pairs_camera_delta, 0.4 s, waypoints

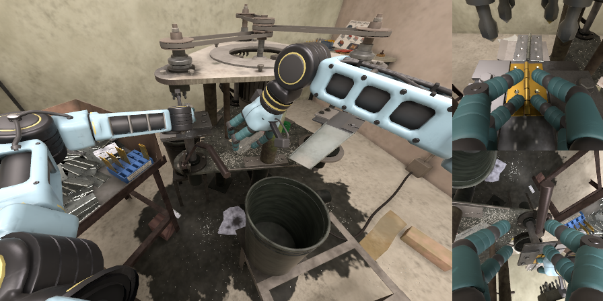R 45 -28 458, -35 49 80, -89 10 -45, 39, tips 19 -28 131, 19 28 131, -19 28 131, -19 -28 131. L -175 -142 712, -20 -23 95, 97 -15 17, 8, tips 19 12 131, 19 -12 131, -19 -12 131, -19 12 131. Base. Head 29 40. Camera 572, 0 -76 -65

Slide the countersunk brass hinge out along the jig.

R: position x=+0 y=-1 z=+1 grip=+1 thumb thumb_x=+0 thumb_y=+0 thumb_z=+0 index index_x=+0 index_y=+1 index_z=+0 middle middle_x=+0 middle_y=+0 middle_z=+0 ring ring_x=+0 ring_y=+0 ring_z=+0 | L: position x=-4 y=-6 z=+13 rotation rx=+0.1 ry=+0.0 rz=+0.0 grip=+1 thumb thumb_x=+0 thumb_y=+0 thumb_z=+0 index index_x=+0 index_y=+0 index_z=+0 middle middle_x=+0 middle_y=+1 middle_z=+0 ring ring_x=+0 ring_y=+0 ring_z=+0 | base forward=+0 left=+0 turn_left=+0.0 | head pan=+0.0 tilt=+0.1
